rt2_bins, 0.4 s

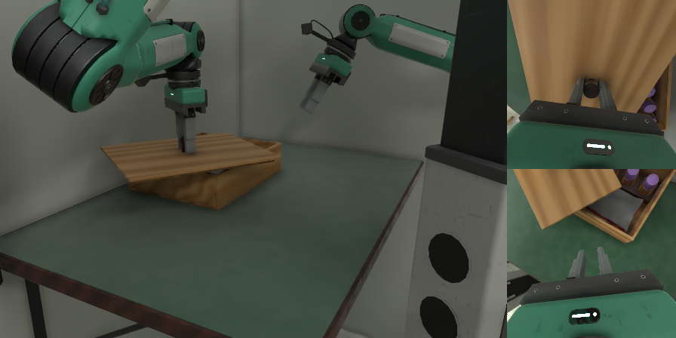R 378 -2 197, 13 49 -86, 97 -24 1, 24. L 385 286 134, -1 -1 -100, 100 7 -1, 29. Base. Camera -481 544 371, 86 -41 -31, -43 -90 1

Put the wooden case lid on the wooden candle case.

0 128 128 128 128 128 128 200 161 102 128 128 128 171 255 128 128 128
